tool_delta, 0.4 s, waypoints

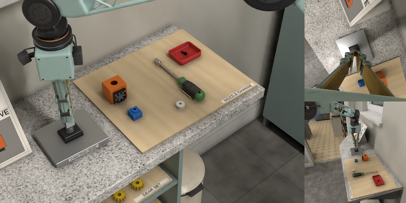R -231 948 929, 0 100 0, -11 0 99, 9. Base. Camera 1053, 0 70 72, 100 1 0

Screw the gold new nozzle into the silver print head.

R500501500500500500515 B500499500
